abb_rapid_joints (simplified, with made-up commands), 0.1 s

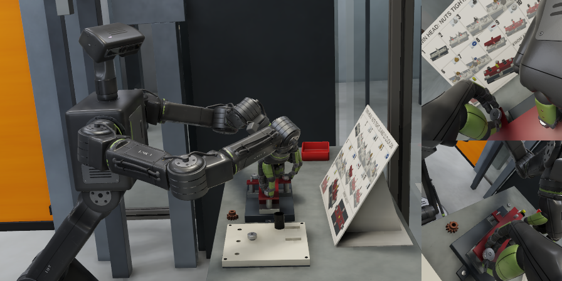R joints 81 36 -73 80 115 -84 -65, 488 -117 87, 0 0 -100, -32 95 0, 17, tips 15 31 124, 24 63 125, 7 62 125, -10 41 57, -21 41 52. L joints 74 16 -67 97 40 -96 66, 538 7 90, 1 0 -100, -100 2 -1, 17, tips 14 -30 125, 24 -62 125, 6 -61 125, -10 -41 58, -21 -40 52. Torso joints 392. Base. Camera 525 -1689 703, -12 95 -28, 99 10 -7
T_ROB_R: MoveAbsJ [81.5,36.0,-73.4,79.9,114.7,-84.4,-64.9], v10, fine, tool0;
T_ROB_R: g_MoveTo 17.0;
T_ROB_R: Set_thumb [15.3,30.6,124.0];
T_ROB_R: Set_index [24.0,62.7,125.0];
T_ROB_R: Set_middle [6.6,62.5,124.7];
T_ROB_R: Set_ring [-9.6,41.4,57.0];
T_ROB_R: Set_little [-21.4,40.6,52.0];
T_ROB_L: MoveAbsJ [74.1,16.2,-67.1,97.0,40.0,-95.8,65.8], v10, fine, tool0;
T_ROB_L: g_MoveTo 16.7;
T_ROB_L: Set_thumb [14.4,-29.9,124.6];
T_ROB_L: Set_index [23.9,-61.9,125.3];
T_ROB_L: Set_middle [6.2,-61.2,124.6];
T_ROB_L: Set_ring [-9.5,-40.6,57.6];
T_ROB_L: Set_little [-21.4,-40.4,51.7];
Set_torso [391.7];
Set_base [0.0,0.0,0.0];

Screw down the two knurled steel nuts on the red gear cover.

T_ROB_R: MoveAbsJ [80.6,42.4,-73.7,90.8,108.1,-72.0,-43.2], v500, fine, tool0;
T_ROB_R: g_MoveTo 1.9;
T_ROB_R: Set_thumb [16.4,43.2,120.6];
T_ROB_R: Set_index [22.5,56.9,123.2];
T_ROB_R: Set_middle [6.3,57.0,122.7];
T_ROB_R: Set_ring [-10.1,41.9,56.5];
T_ROB_R: Set_little [-21.2,41.0,51.6];
T_ROB_L: MoveAbsJ [73.3,20.9,-65.3,97.3,48.4,-84.0,45.3], v200, fine, tool0;
T_ROB_L: g_MoveTo 1.6;
T_ROB_L: Set_thumb [16.5,-46.9,119.1];
T_ROB_L: Set_index [22.3,-53.9,122.8];
T_ROB_L: Set_middle [6.1,-56.4,122.7];
T_ROB_L: Set_ring [-10.5,-41.5,56.7];
T_ROB_L: Set_little [-21.4,-41.3,50.9];
Set_base [-0.1,-0.1,0.0];
